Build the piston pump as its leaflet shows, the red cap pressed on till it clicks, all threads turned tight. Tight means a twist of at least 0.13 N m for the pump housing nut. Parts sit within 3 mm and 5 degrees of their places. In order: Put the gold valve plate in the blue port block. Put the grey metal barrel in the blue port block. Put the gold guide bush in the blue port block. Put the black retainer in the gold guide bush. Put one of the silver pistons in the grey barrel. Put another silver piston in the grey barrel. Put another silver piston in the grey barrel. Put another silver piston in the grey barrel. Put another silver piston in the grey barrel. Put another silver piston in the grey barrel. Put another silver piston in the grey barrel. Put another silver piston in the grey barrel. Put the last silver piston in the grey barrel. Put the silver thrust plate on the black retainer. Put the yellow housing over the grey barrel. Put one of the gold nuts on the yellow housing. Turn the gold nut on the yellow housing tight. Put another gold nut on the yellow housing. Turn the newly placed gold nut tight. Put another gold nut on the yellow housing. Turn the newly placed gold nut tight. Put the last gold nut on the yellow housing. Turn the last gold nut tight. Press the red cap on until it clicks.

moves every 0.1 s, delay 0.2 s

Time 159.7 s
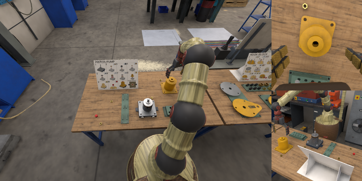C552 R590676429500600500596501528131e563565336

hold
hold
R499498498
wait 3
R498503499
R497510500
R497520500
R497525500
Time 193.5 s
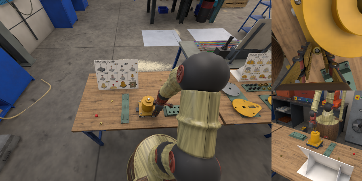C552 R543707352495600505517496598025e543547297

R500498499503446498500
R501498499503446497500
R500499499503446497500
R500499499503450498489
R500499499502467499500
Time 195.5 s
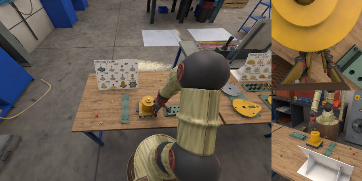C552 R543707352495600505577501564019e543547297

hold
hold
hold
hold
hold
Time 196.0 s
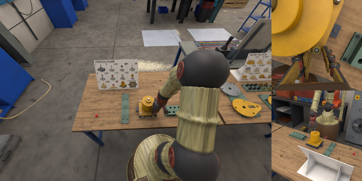C552 R543707352495600504589503546026e543546299

hold
hold
R500499499502479499500
R500499499503458498500
R500498499503447497500
R500498500503446497500
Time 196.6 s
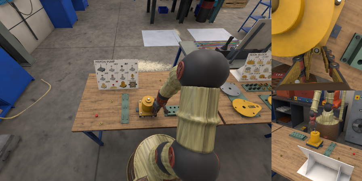C552 R543707352495600505584502553025e543546298

R500499499503446497500
R500499499503446498500
R500498499503446498500
R500498499503446497500
R500499499503446497500
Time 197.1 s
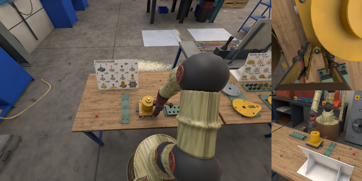C552 R543707352495600505508496600025e543548296

R500499499503446497500
R500499499503446498500
R500499499503450498489
R501498499502467498500
R501498499500489499500
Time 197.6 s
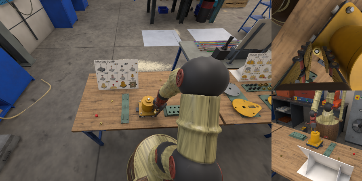C552 R543707352495600505424493565025e542549294

R500499499499517501500
R500499499498540502500
R500499499497552503500
R500499499497554503500
R500499499497554503492
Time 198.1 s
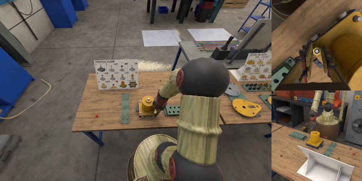C552 R543707352495600505422493562019e542549294

R500499499497554502500
R500499499497554503500
R501499499498554503500
R501499499498554503500
R501499499497554502500
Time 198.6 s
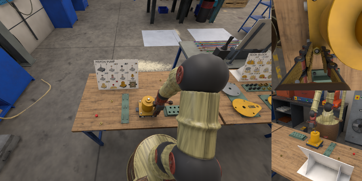C552 R543707352495600504504496600019e542548296

R500499498496554503500
R500499498497551503510
R500499498498534502506
R500499498499511501500
R500499498500482500500
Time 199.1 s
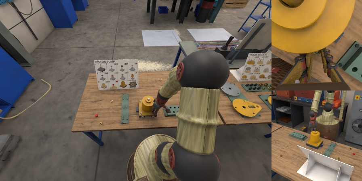C552 R543707352495600505582501557019e543547298

R501498500502460498500
R501498500503448497500
R500498500503446498500
R499499499503446498500
R500499500503446498500
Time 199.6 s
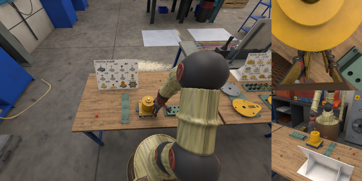C552 R543707352495600505559499580025e543547298

R500499499503446497500
R501499499503446497500
R500499499503446497500
R500498499503446498500
R500498499503446498500
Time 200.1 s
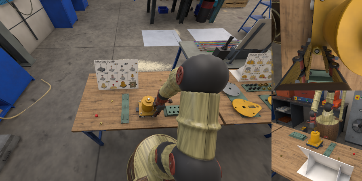C552 R543707352495600504471494595025e542548296

R501499498503450498489
R500499499502467498500
R500498499501489499500
R500499499499517501500
R501499499498539502500
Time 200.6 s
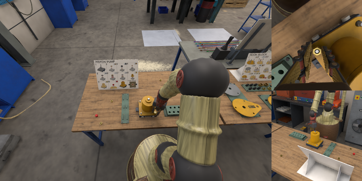C552 R543707352495600505410494542025e542549294

R500499499497552503500
R500499499497555503500
R501499499497555503492
R501499499497554502500
R501499499497554502500
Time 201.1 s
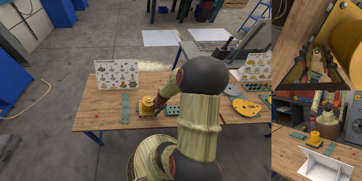C552 R543707352495600504450494586019e542549295

R501499499498554503500
R501499499498554503500
R501499498497554503500
R501499498496554502500
R501499498497551503510
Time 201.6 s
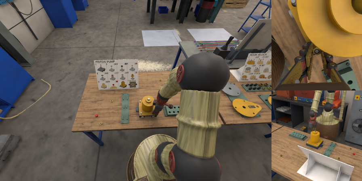C552 R543707352495600505540497592019e543547297

R501499498498534502506
hold
hold
R500499500500500500500
hold
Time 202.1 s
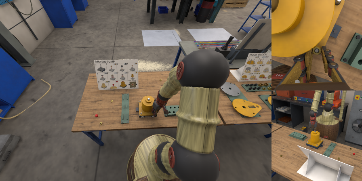C552 R543707352495600505589502546025e543546299

hold
R500498499
hold
hold
hold
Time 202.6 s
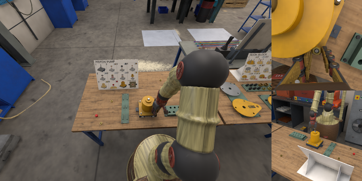C552 R543707352495600505589502546025e543547299

R500499499501479499500
R500499499502458498500
R500498499503447498500
R500498499503447498500
R501499499503446497500
R501499499503446497500
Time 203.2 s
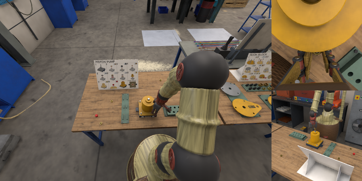C552 R543707352495600505559499580025e543547298

R500499499503446497500
R500499499503446497500
R500499499503446497500
R500498500503446498500
R500498499503446498500
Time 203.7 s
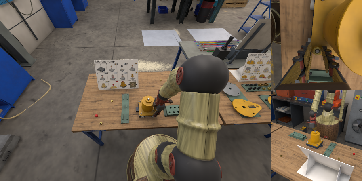C552 R543707352495600504471494595025e542548296

R500499499503449498489
R500498499502466498500
R500498499500489499500
R500499499499518501500
R501499499498540502500
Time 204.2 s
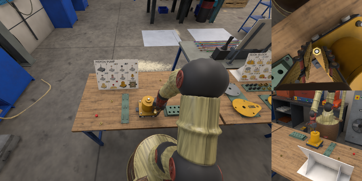C552 R543707352495600505411493544025e542550294

R501499499498552503500
R500499499497554503500
R501499499497555503492
R501499499497554503500
R501499499497554502500
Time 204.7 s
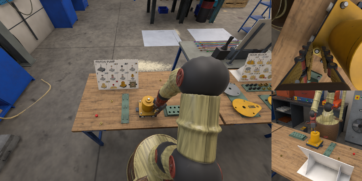C552 R543707352495600505450493586019e543549295

R501499499497554502500
R501499499497554503500
R501499499497554503500
R501499499497554503500
R500499498497551502510
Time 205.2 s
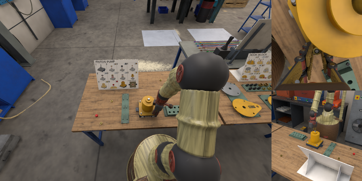C552 R543707352495600505531497595019e543547297

R500499498498534502506
R500499498499511501500
R501499498500482499500
R500499499502460498500
R500498500503448498500
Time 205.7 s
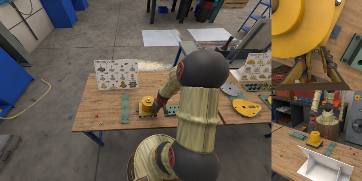C552 R543707352495600505588502547019e543547298

R500499500503446498500
R500499499503446497500
R500499499503446497500
R500498499503446497500
R500498499503446498500
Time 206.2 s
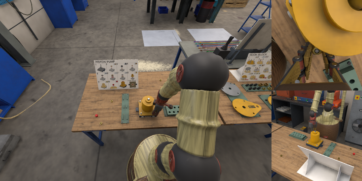C552 R543707352495600505526497596025e543548297

R500499499503446498500
R501499499503446497500
R501499499503446497500
R500498499503449498489
R500498499502466499500
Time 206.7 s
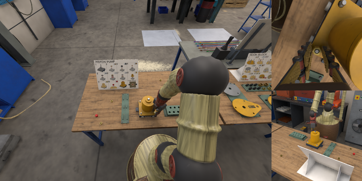C552 R543707352495600505438493578025e542549295

R500499499501489499500
R500499499499518500500
R501499499498540502500
R501499499497552503500
R501499499497554503500
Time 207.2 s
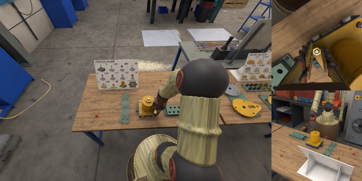C552 R543707352495600505412494548019e542549294

R501499499497554503492
R501499499497554503500
R501499499497555503500
R501499499497555502500
R501499499497554502500
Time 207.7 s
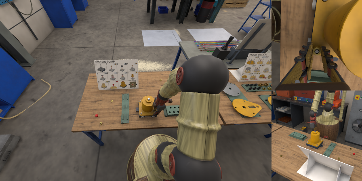C552 R543707352495600504485495599019e543548296

R501499499497554502500
R501499498497554503500
R501499498497551503510
R501499498498534502506
R501499498499515501500
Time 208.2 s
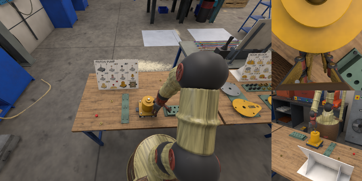C552 R543707352495600505571500571019e543547298

hold
hold
hold
hold
hold
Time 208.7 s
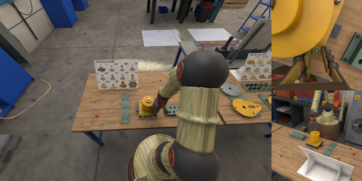C552 R543707352495600505589503546025e543547299

hold
hold
R500498499501479499500
R500498499502458498500
R500499500503447497500
